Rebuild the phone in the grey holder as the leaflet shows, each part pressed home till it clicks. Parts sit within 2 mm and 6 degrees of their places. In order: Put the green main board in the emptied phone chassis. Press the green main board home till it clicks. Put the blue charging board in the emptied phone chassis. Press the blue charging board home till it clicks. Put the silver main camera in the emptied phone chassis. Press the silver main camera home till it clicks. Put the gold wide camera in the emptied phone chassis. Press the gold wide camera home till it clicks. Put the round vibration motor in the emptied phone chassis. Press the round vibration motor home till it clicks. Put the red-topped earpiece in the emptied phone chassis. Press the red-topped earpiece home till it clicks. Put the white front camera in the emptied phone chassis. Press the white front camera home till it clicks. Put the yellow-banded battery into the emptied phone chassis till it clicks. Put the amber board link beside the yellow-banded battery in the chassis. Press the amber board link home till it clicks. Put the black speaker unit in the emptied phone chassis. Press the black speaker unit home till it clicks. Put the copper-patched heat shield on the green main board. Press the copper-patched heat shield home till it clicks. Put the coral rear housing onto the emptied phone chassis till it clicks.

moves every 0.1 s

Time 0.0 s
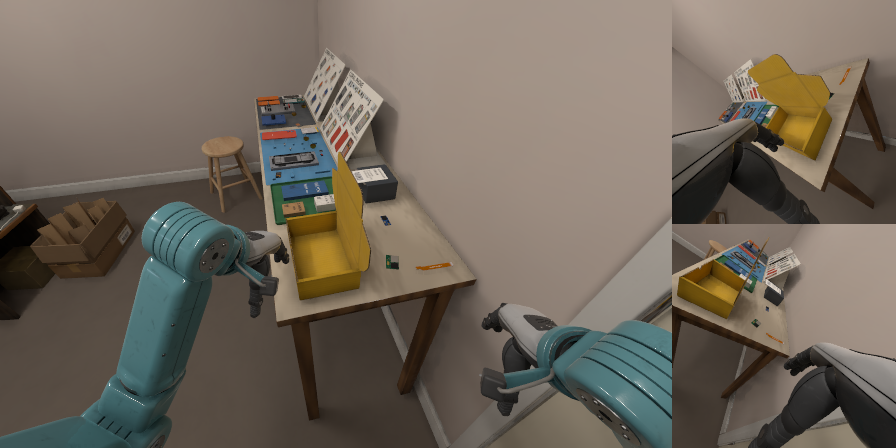C540 R557602301500600500523500597096t515488623i521606624m504606625e598599243 L471601334500600500477500403096t515512623i521394624m504394625e433607277 E514541

hold
E491507
E470523
E449539
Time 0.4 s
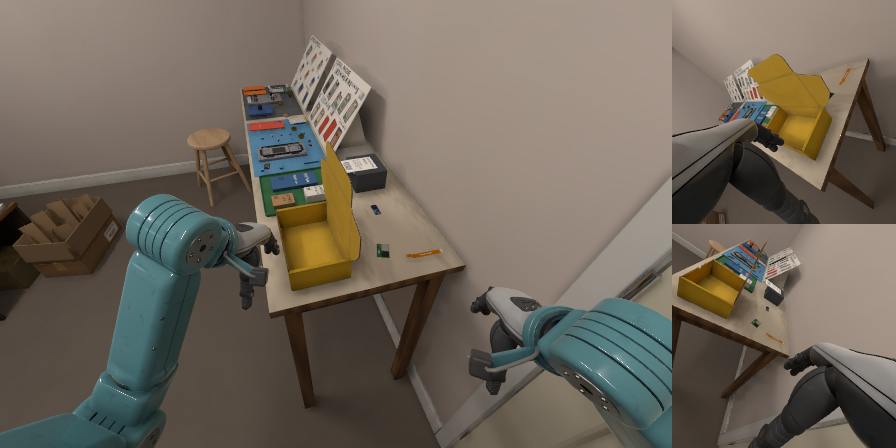C543 R553601306500600500517500599096t515488623i521606624m504606625e597598250 L464600333500600500483500401096t515512623i521394624m504394625e430606273 E510544

E443544
E458532
hold
hold
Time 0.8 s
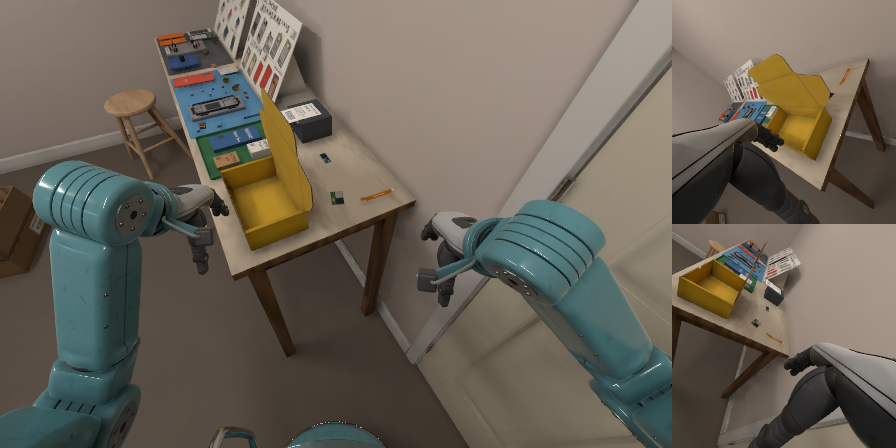C551 R539599316500600500499500600096t515488623i521606624m504606625e592596269 L447598327500600500501500400096t515512623i521394624m504394625e424604262 E500551

hold
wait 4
Ri499500500m500493500
Ri497500500m500467494
Ri495500500m501444473
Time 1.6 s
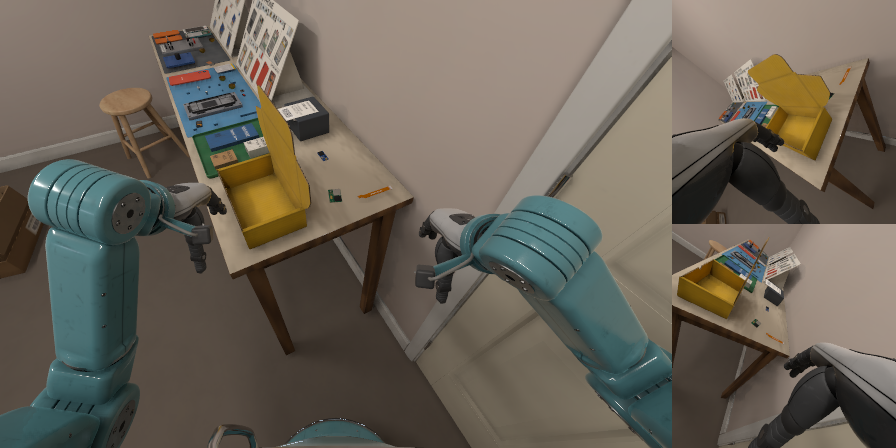C551 R539599316500600500499500600096t515488623i520606624m504595625e592596269 L447598327500600500501500400096t515512623i521394624m504394625e424604262 E500552

Ri495500500m502448456
Rm502471460
Rm501491477
Rm500497491
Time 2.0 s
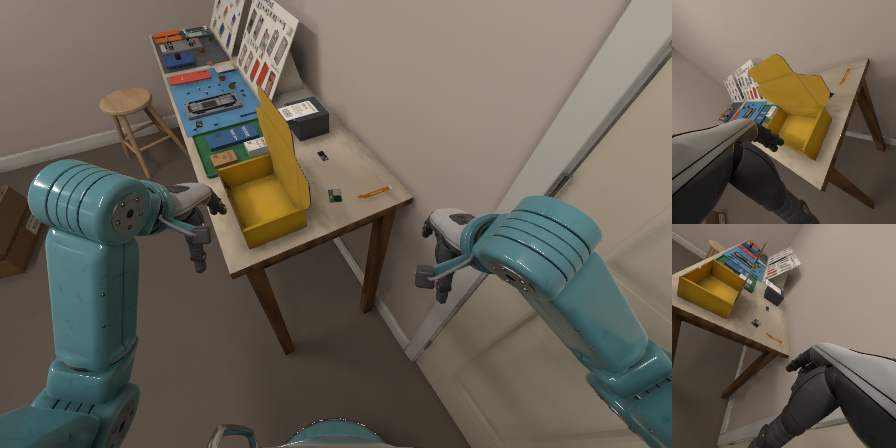C551 R539599316500600500499500600072t515488623i515605624m506544580e592596269 L447598327500600500501500400096t515512623i521394624m504394625e424604262 E500552

Rm500499494
hold
B501501500
B507507498
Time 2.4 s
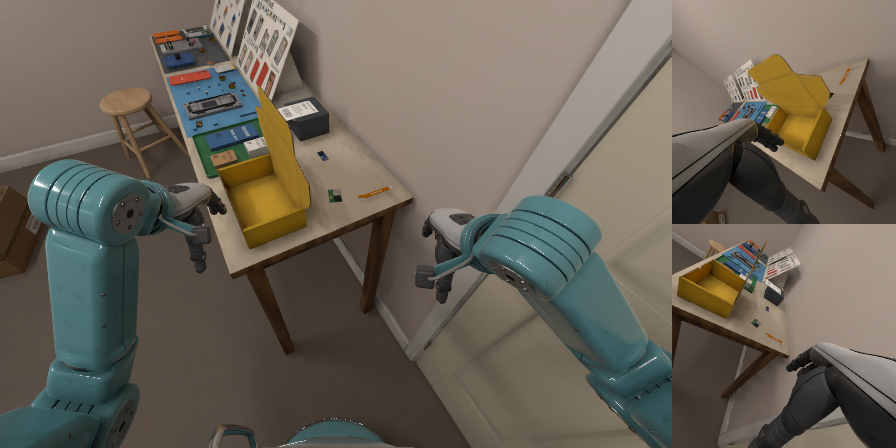C551 R539599316500600500499500600072t515488623i515605624m506543574e592596269 L447598327500600500501500400096t515512623i521394624m504394625e424604262 E500552

B517516496
B527525494
B535533492
B541538490
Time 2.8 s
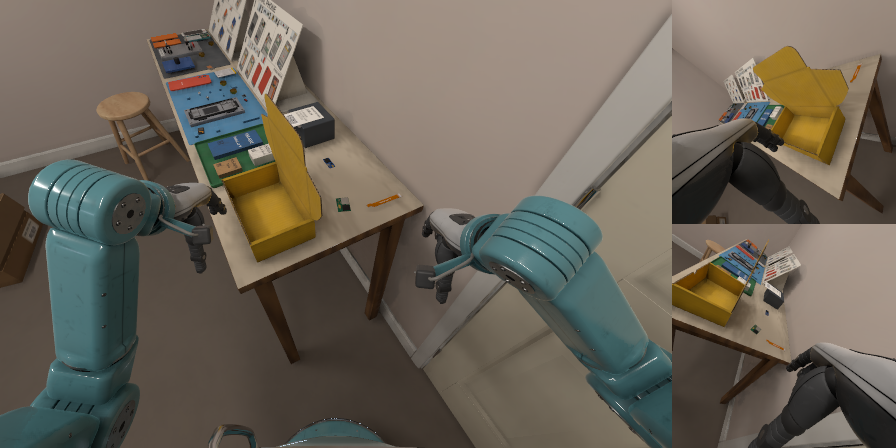C551 R539599316500600500499500600072t515488623i515605624m506543574e592596269 L447598327500600500501500400096t515512623i521394624m504394625e424604262 E500552

B544541489
B545542489
B544542490
B541538491
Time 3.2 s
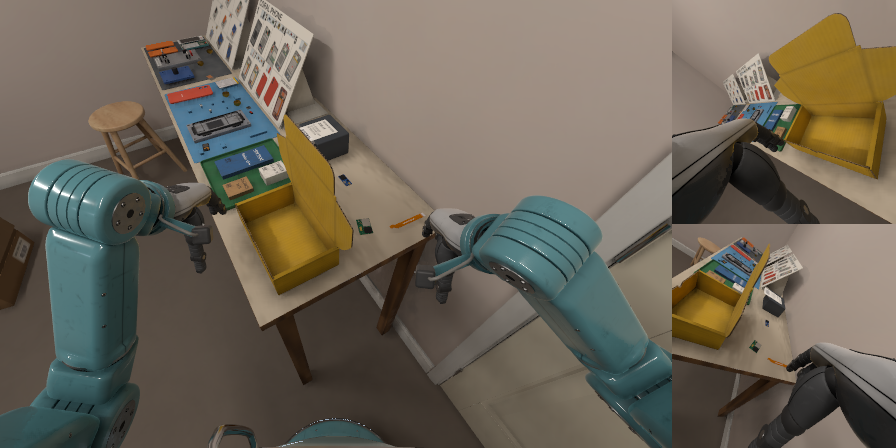C551 R539599316500600500499500600072t515488623i515605624m506543574e592596269 L447598327500600500501500400096t515512623i521394624m504394625e424604262 E500552

B536533492
B528526493
B519518495
B509508498
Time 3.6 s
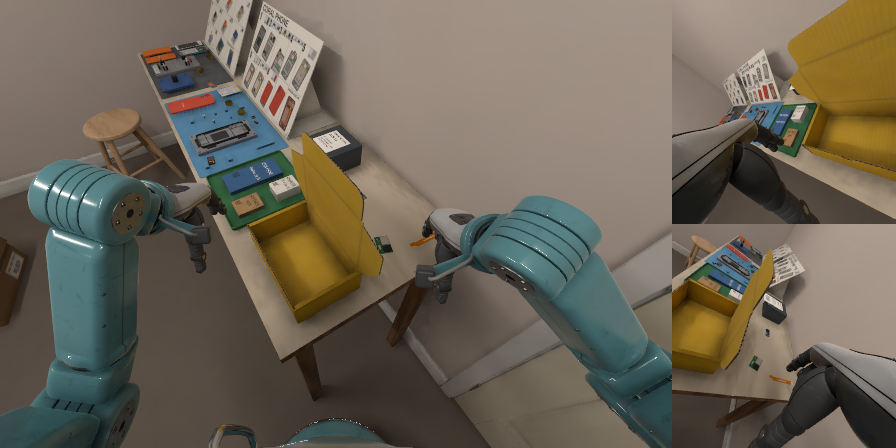C551 R539599316500600500499500600072t515488623i515605624m506543574e593596269 L447598327500600500501500400096t515512623i521394624m504394625e425604261 E500552

hold
hold
hold
hold
